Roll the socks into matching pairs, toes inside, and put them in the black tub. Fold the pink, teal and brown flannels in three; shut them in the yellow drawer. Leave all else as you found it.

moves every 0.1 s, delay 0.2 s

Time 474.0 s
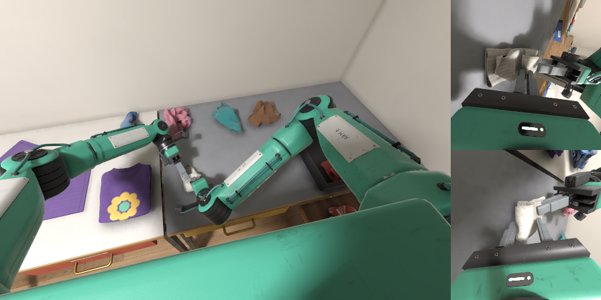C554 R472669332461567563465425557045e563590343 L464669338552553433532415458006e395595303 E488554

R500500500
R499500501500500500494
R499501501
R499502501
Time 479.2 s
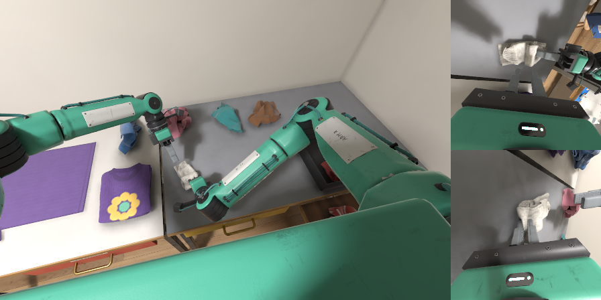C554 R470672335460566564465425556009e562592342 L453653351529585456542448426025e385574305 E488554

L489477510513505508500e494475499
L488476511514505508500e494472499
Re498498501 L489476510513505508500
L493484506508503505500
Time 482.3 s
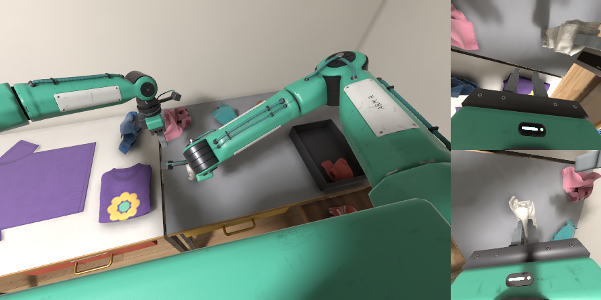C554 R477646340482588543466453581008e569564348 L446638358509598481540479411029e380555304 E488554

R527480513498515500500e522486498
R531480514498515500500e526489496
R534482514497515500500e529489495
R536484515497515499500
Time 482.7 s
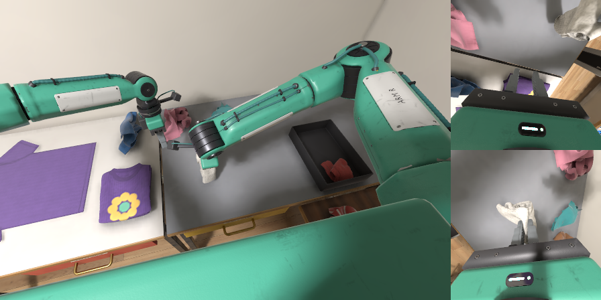C554 R487636345492591542484458589008e577559348 L446639358509598481540479411029e380555304 E488554

R537486515498515499500
R537488515498515500500
R538493513498515500500
R538496513499516500500
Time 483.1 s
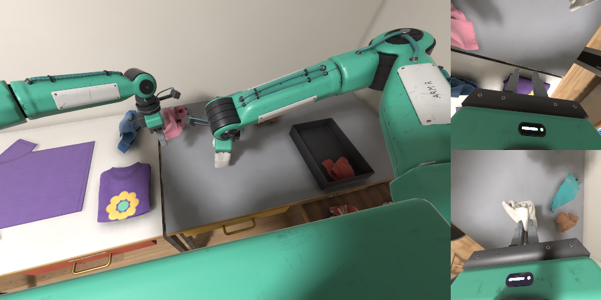C554 R500628351500592539501461592008e590552345 L446636358509598481540479411029e380554304 E488554

R539498513500517500500e525497489
R540498513500517500500
R542498514500517500500
R544500513500517499500
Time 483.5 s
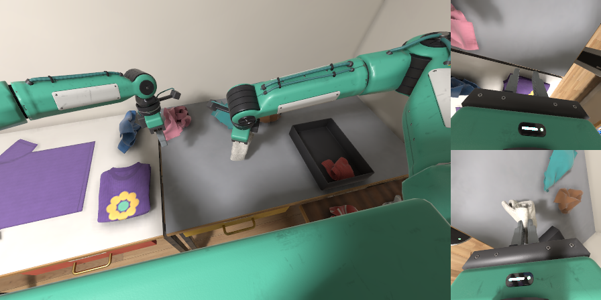C554 R516626358509593536523463590008e603551340 L446637358509598481540479411029e380554304 E488554

R544498513500517500500
R543498513500517500500e524497484
R543498513500517500500
R541498512500517500500
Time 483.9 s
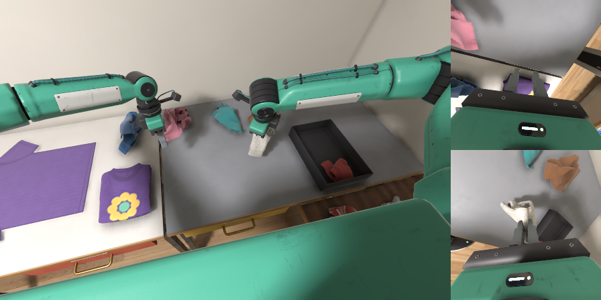C554 R537627365519593532547463580008e616553333 L446639358509598481540479411029e380555304 E488554

R540499510500517500500
R539499510500516499500
R538499510500515499500
R536499510501514500500
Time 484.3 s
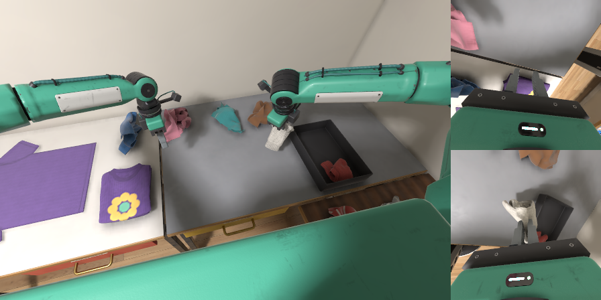C554 R555627370526593526565463566008e626553325 L446639358509598481540479411029e380556304 E488554

R535499509501514500500
R534499509500514500500e510498490 Le501501501
R534499509500514500500e509498491
R533499508500514500500e508500493 Le501505501
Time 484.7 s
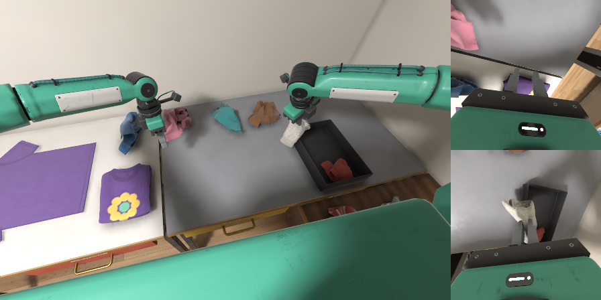C554 R569628375531593521576463553008e633554319 L446639358509598481540479411029e380556304 E488554

R533500507500514500500e506500493
R531500507500514500497
R529499507501513500500
R518499503501508499500
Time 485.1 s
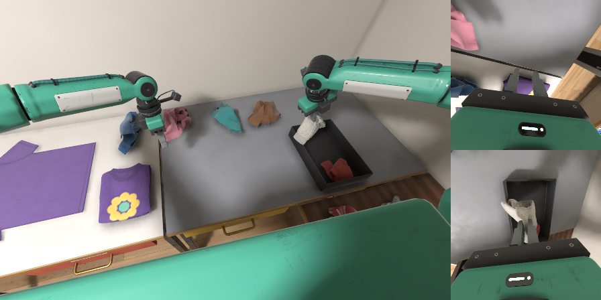C554 R586628379535593513587463534008e637553314 L446638358509598481540479411029e379556304 E488554

R505499500500503499500
R499498499500501500500
hold
hold
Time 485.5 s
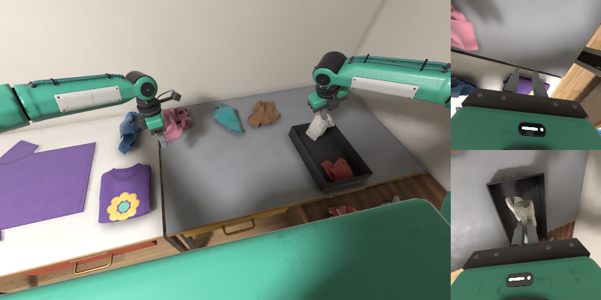C554 R594628381537593509590462523007e638553313 L445638358509598481540479411029e379556304 E488554

hold
hold
hold
R498499498
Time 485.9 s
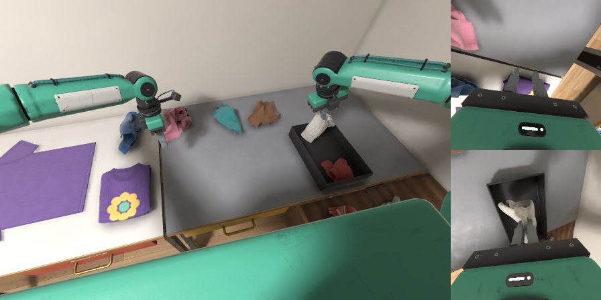C554 R594628381536593509590463522007e638553312 L446638358509598481540479411029e379556304 E488554

hold
hold
R499498499
hold
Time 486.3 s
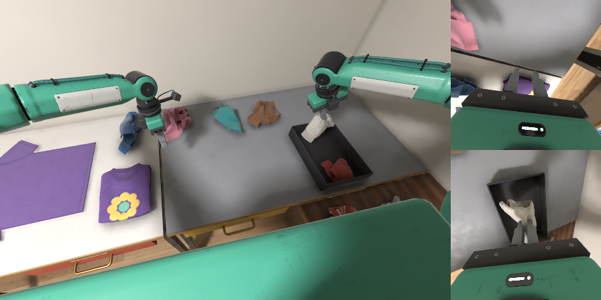C554 R594628381536593509590463522007e638553313 L446638358509598481540479411029e379556304 E488554

hold
hold
hold
hold
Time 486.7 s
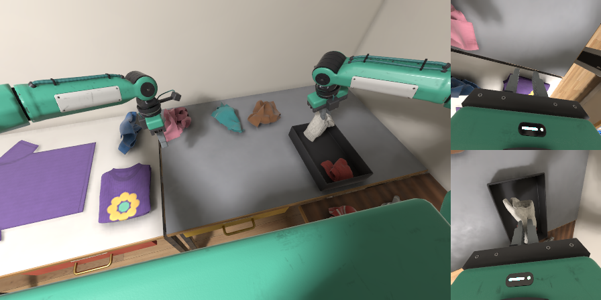C554 R594628381536593509590463522007e638553313 L446638358509598481540479411029e379556304 E488554

hold
hold
hold
hold
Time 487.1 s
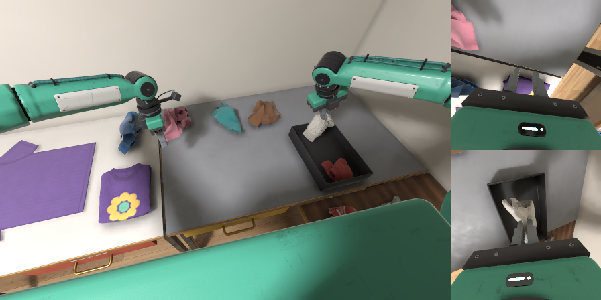C554 R593628381536593509590463522007e638553313 L446638358509598481540479411029e379556304 E488554

hold
R510505500500504499500
R521512501501508498500
R524515501501510498500
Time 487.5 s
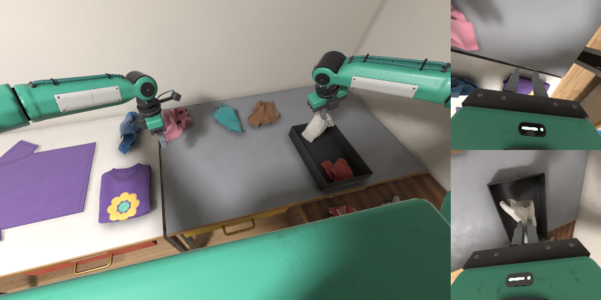C554 R593628381536593509590463522007e638553313 L446638358509598481540479411029e379556304 E488554

R520513501501510498500
R513512500500509497500
R506511500500509497500
R501510499501507498500
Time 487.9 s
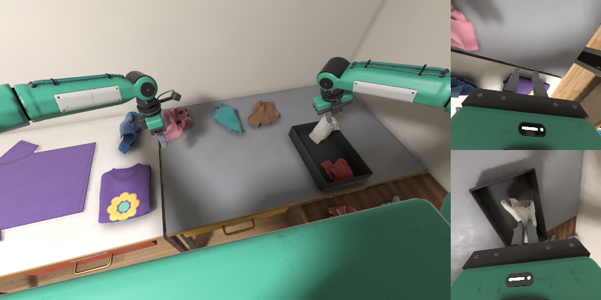C554 R602633382539592505591460512007e639555312 L445638358509598481540479411029e379556304 E488554

R497510498501504499500e494501507
R494509497500502499500
R492508498500502499500
R491509497500503499500
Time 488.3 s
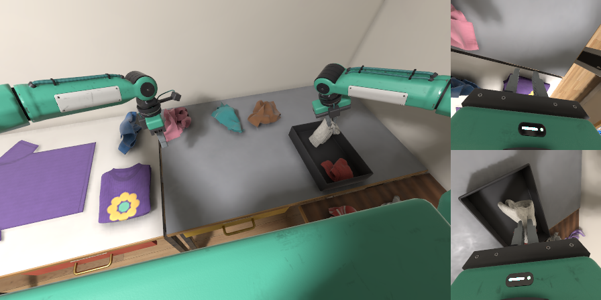C554 R604639382543590500590457501007e637557314 L445638358509598481540479411029e379556304 E488554

R490509497501503500500
R490509496
R490509496500500501500
R488508496500500502500
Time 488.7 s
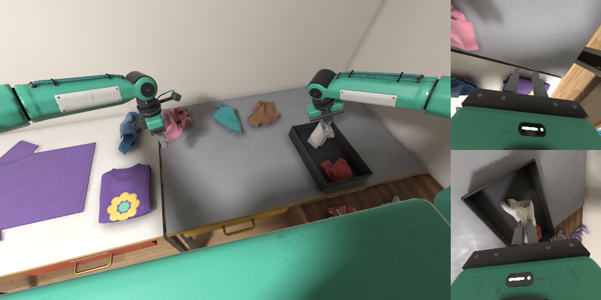C554 R601643382544590499590456498007e634558317 L446639358509598481540479411029e379556304 E488554

R487509496
R487509496500500502500
R488509496500500502500
R489508497501500505500
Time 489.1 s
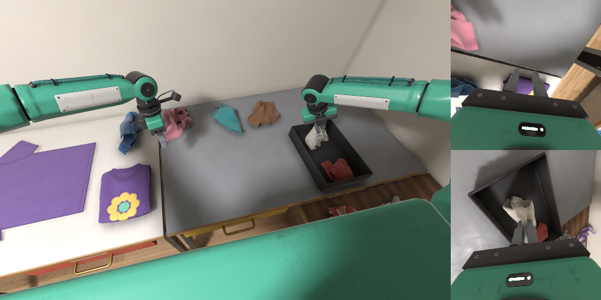C554 R596648380542591499591458498007e632560319 L446638358509598481540479411029e379556304 E488554

R489508497501499508500
R490508497501499509500
R491508497500499509500
R491507497500499510500
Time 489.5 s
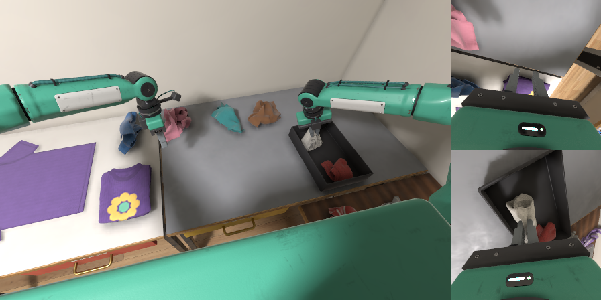C554 R591652379535593499593465499007e632562319 L446639358509598481540479411029e379556304 E488554

R491507497500499509500
R494504498500499506500
hold
hold
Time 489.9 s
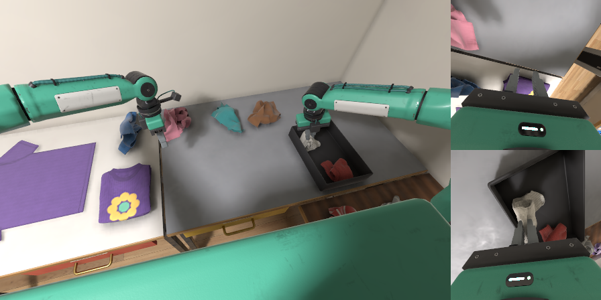C554 R588656379523597500597477501007e634564316 L446638358509598481540479411029e379556304 E488554

hold
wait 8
R497493499500498504500
R495489499500497508500
R496489500500497509500e506495494
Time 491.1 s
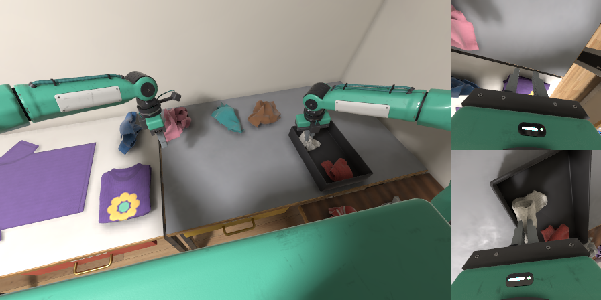C554 R587657379521598500598479501007e634564316 L446639358509598481540479411029e379556304 E488554

R498493500500497510500e505496495
R501498501499496513500
R503501501499495515500
R505503501499496516500
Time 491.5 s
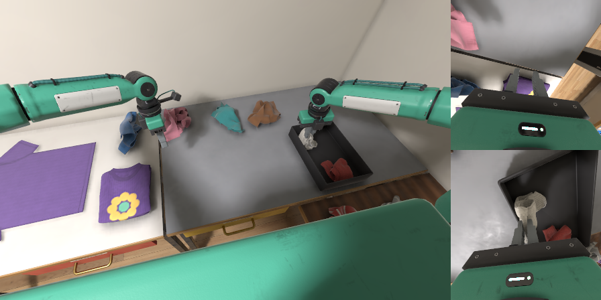C554 R586653379508600500599492506007e638562313 L446638358509598481540479411029e379556304 E488554

R506504501499496517500
R507505502498496515500
R507506502498496513500
R505508502499497513500
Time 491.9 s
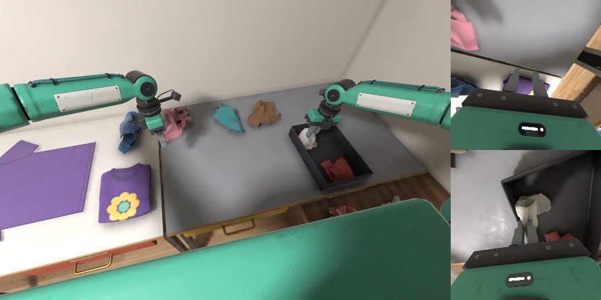C554 R588654380485599498598515512007e642563307 L446638358509598481540479411029e379556304 E488554

R506510501499497513500
R506509501498497513500
R506509501498497512500
R506508501499497509500
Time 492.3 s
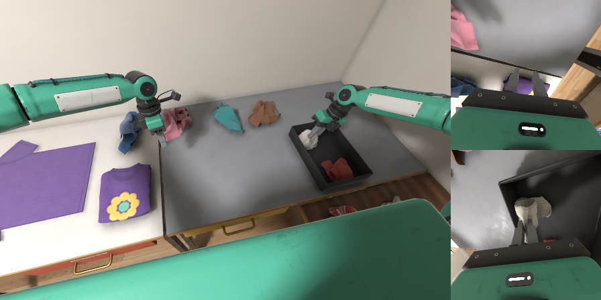C554 R591658381467594494593534517007e642566306 L445638358509598481540479411029e379556304 E488554

R506507500499498505500
R506506501499499504500
R507506501499499504500
R507506500499498504500
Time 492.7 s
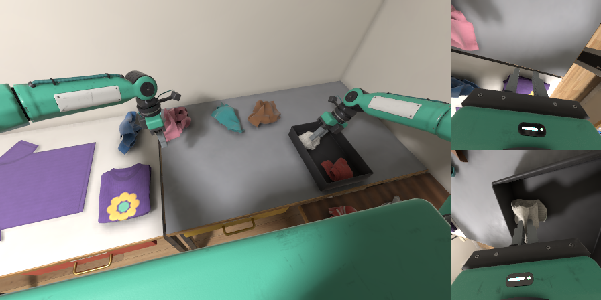C554 R594663382455589490587546519007e641570306 L445638358509598481540479411029e379556304 E488554

R506505501500498503500
R506504501500499502500
R507503500
R507502500
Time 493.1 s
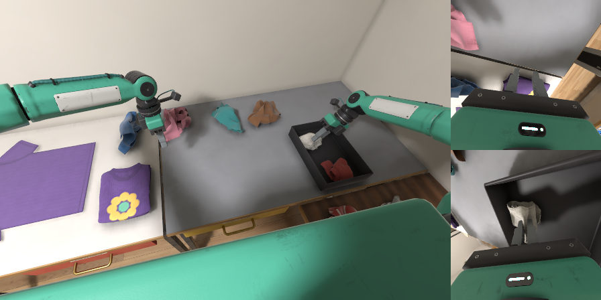C554 R597666383450586488583551520007e639573308 L445638358509598481540479411029e379556304 E488554

R506501501
R503500500
hold
hold
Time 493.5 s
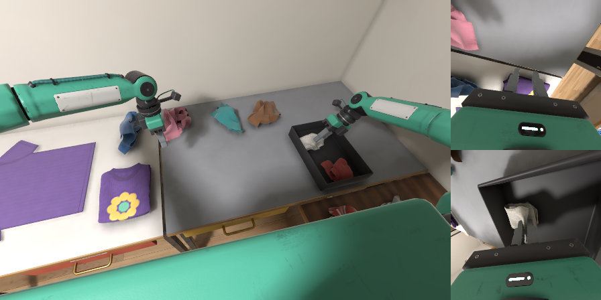C554 R601667384450586488583552520007e639575308 L445638358509598481540479411029e379556304 E488554

hold
R500499499
R500499499500500500504
R499499499
R499500499500500500512
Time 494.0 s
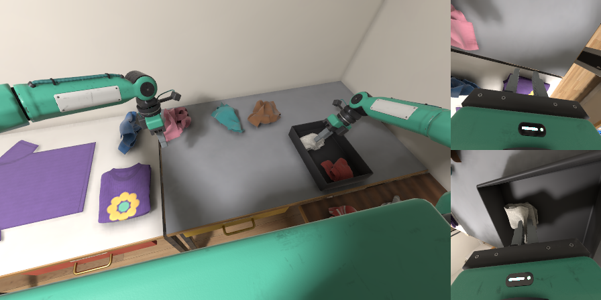C554 R601667384450586488583552520007e639575308 L445638358509598481540479411029e379556304 E488554

hold
hold
hold
R500497499500500499500e497497504
R503495500500500498500
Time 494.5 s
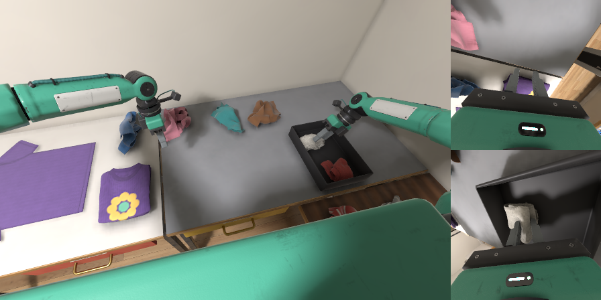C554 R601668384450585488583552520022e638575309 L445638358509598481540479411029e379556304 E488554

R506492501501500498500
R508489501501500498500
R509486500501500498503
R508484500501500497500
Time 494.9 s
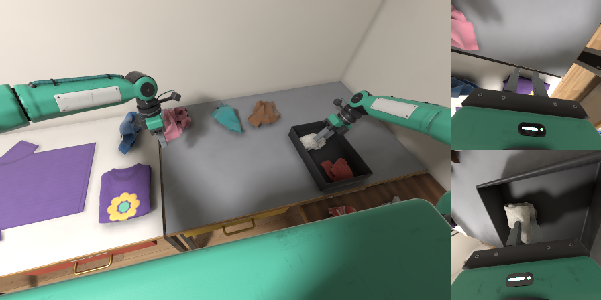C554 R602667384451587488584550520022e639573309 L445639358509598481540479411029e379556304 E488554

R504483500501500495497
R501483500502500492500
R500481499503500490500
R499479498503500489500
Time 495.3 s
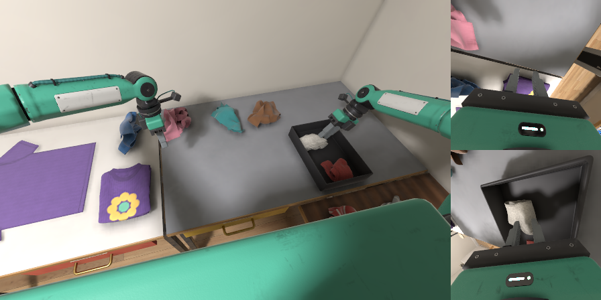C554 R605661385455589489586546521022e641570307 L445638358509598481540479411029e379556304 E488554

R498477498502500488500
R498476498502500488500
R497474498503500489503
R496472498503500489500e501488501
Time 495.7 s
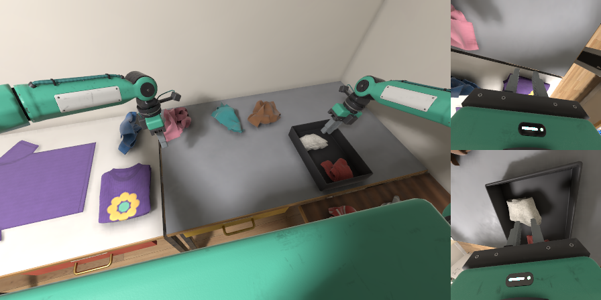C554 R605652385470595493593531523022e644565304 L445638358509598481540479411029e379556304 E488554

R496477498502500491500e500489501
hold
R500497498
hold
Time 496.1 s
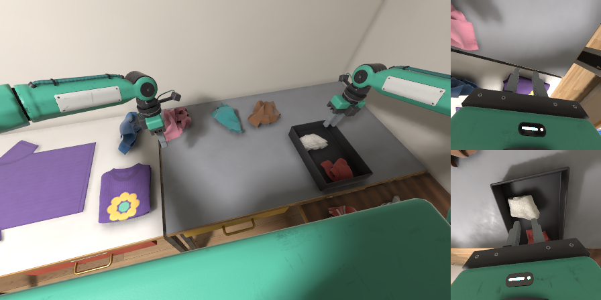C554 R604642385485599497596515524025e645560303 L445638358509598481540479411029e379556304 E488554

R499499499
hold
hold
hold
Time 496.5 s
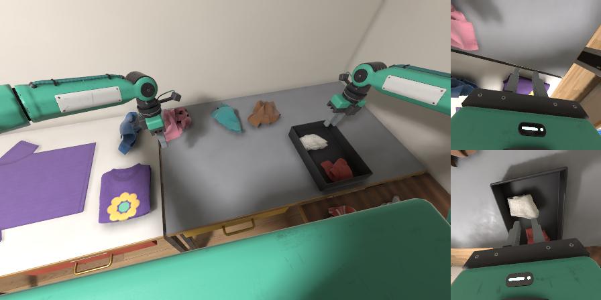C554 R604642384486599497596514523025e645559303 L445639358509598481540479411029e379556304 E488554

hold
B499500500
B490500500
B475500500
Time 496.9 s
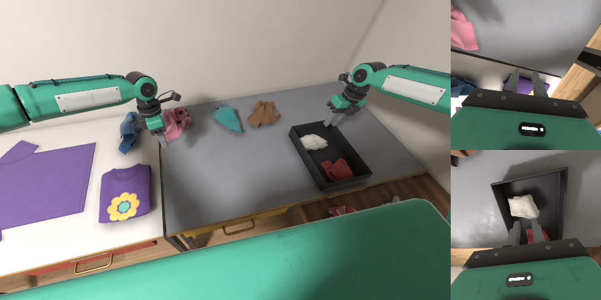C554 R604642384486599496596514524025e645560303 L445639358509598481540479411029e379556304 E488554

B460500501
B453500501
B454500500
B463500500
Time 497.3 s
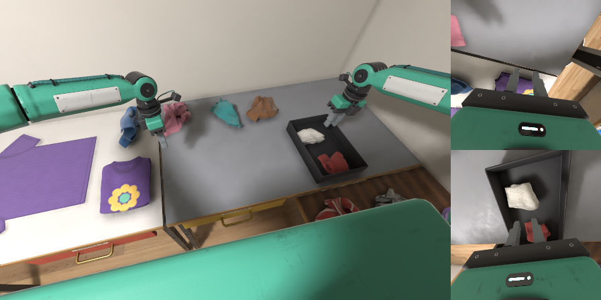C554 R604642383486599496596515524025e645559303 L446639357509598481540479411029e379556305 E488554

B480500500
hold
hold
hold
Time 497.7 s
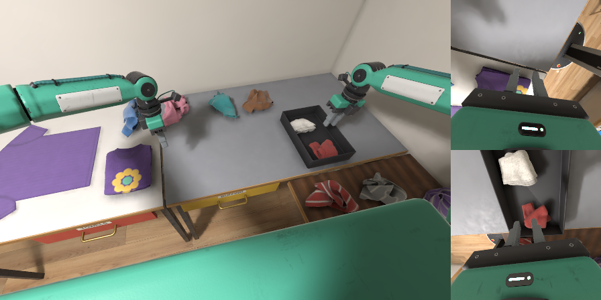C553 R604641386486599497596515524025e644560306 L445638360509598482540480410029e379557307 E488554

hold
hold
hold
hold
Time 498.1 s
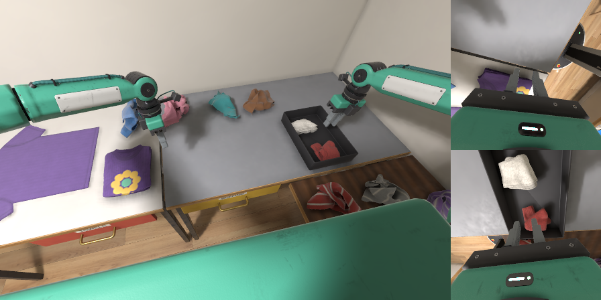C554 R604642384486599496596514523025e645560302 L445639358509598481540479411029e379556303 E488554

hold
hold
R497498497501499500500
R488500488502495499500
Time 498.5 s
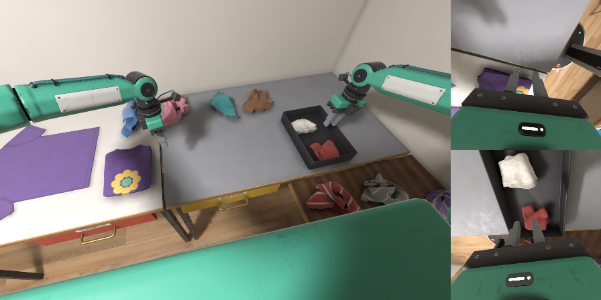C554 R604642385486599496596515524025e645560303 L445639358509598481540479411029e379556304 E488554

R477502480504490497503
R472504477505487496500
R470504477505486497500
R470505476505487497500
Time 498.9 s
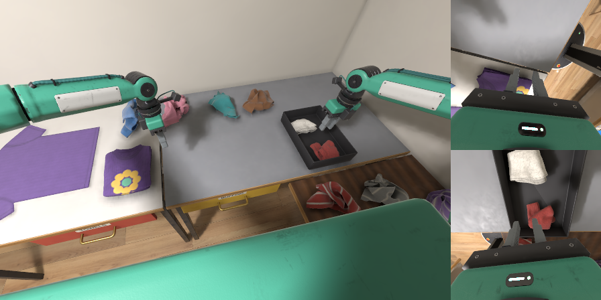C554 R598643379489599499594511534028e646560301 L445639358509598481540479411029e379556304 E488554

R470505476505487497503
R470505476505487497500
R470506476504487497500
R470506476504487497500e495502508
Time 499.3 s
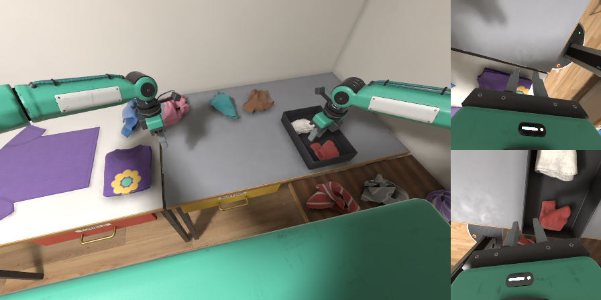C554 R587645371492600504586504550031e647560299 L445639358509598481540479411029e379556304 E488554

R469506476505487497503e494500510
R469506476505486497500e493502511
R469507475505486497500
R468508474506487497500
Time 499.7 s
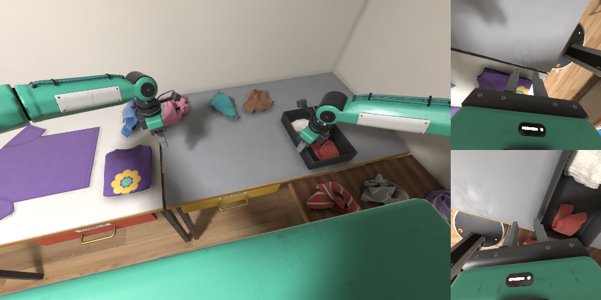C554 R572648360496599511573496568034e646561302 L445639358509598481540479411029e379556304 E488554

R467507474508487497500
R466507473509487497500
R464508472509486497500
R463509471509486498500
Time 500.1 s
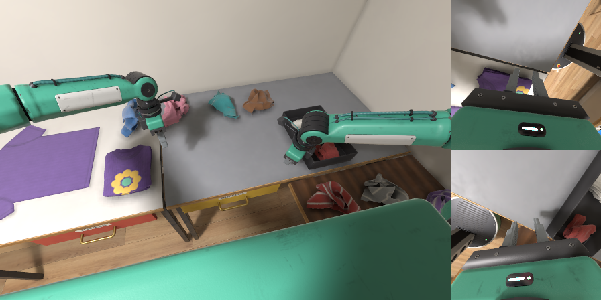C554 R560651350497598519560487579034e642564306 L446639358509598481540479411029e379556304 E488554

R463509471509486498500
R464509472510487497500e474520525
R465510473510487497500
R467510474509486497500
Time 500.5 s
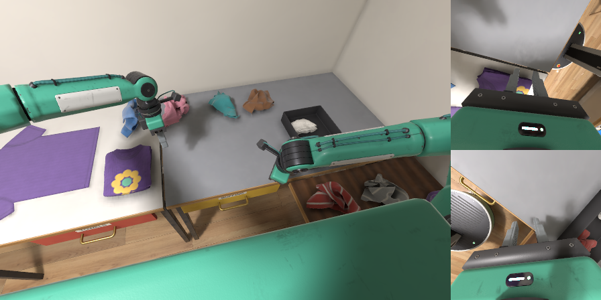C554 R543656337495594532539472588034e635572314 L446639358509598481540479411029e379556304 E488554

R470511476509486497503
R474512479509486498500
R477514482509487498500e472521512
R480516485510490497500e471524510
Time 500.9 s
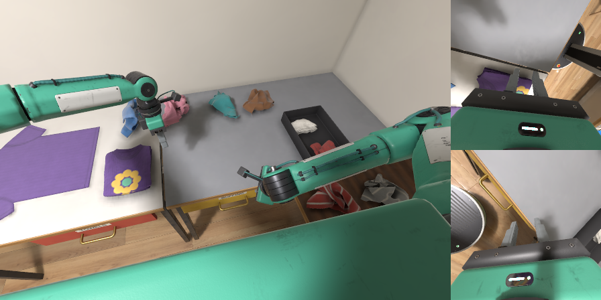C554 R529661326491589544520458589037e622582323 L446639358509598481540479411029e380556304 E488554

R482517487512492497500e470528506
R484519487513494497500e470530503
R485521488513494497500
R486524489512494497500
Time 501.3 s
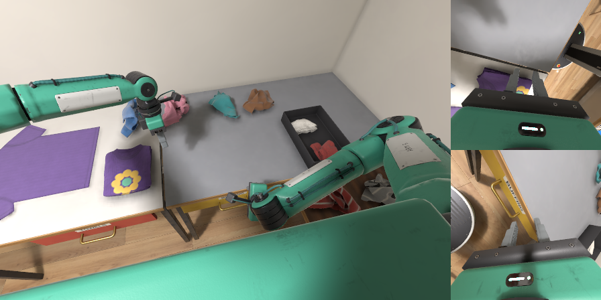C554 R521668320487582556505444582037e610593327 L446639358509598481540479411029e380556304 E488554

R487526490512494497500
R489528491513494497500
R490529492513494497500e486531483
R492530494512493497500e497533474
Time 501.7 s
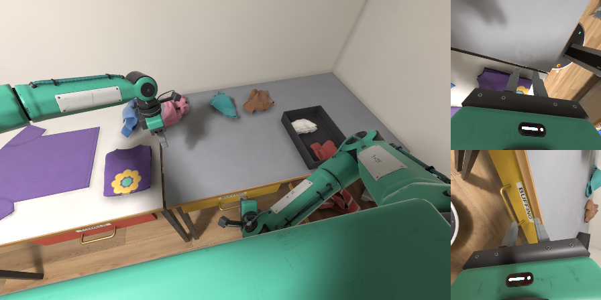C554 R516677317485572568497431572037e597606326 L446639358509598481540479411029e380556304 E488554

R495529495511494497500e498528476
R498518497507496498500
R500506499
hold
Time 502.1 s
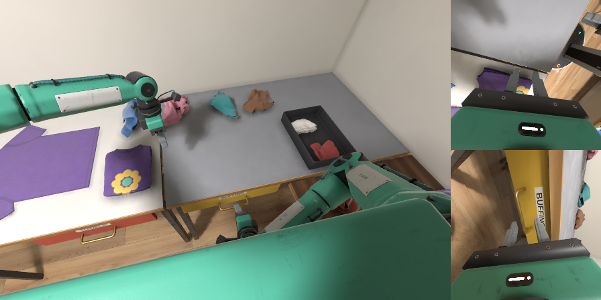C554 R512691314481558579487419557037e593620318 L446639358509598481540479411029e380556304 E488554

hold
R500499499
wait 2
R501500500
hold
R501500499
